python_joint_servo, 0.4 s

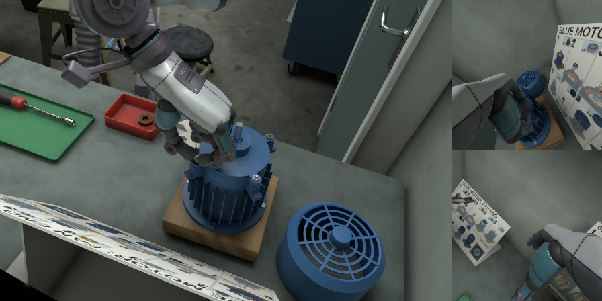R joints 84 37 -62 115 47 -97 64, 683 -71 364, 0 0 -100, 100 0 0, 119, tips 21 -14 152, 30 130 154, 6 130 155. L joints 102 44 -108 97 57 -100 133, 721 323 179, 1 7 -100, -23 -97 -6, 0, tips 24 -46 133, 27 -71 136, 9 -54 83. Torso joints 539. Base. Camera 1102 328 621, -68 6 -73, -4 99 12
right.servo_j([1.460, 0.651, -1.074, 2.015, 0.816, -1.690, 1.117])
right.gripper.move(0.119)
right.move_thumb(0.021, -0.014, 0.152)
right.move_index(0.030, 0.130, 0.154)
right.move_middle(0.006, 0.130, 0.155)
left.servo_j([1.784, 0.766, -1.879, 1.695, 0.994, -1.744, 2.318])
left.gripper.move(0.000)
left.move_thumb(0.024, -0.046, 0.133)
left.move_index(0.027, -0.071, 0.136)
left.move_middle(0.009, -0.054, 0.083)
torso.move(0.539)
base.move(0.000, 0.000, 0.000)

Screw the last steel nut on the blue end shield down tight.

left.servo_j([1.860, 0.984, -1.968, 1.865, 0.816, -1.172, 1.612])
left.move_thumb(0.025, -0.054, 0.129)
left.move_index(0.029, -0.062, 0.131)
left.move_middle(0.009, -0.055, 0.079)
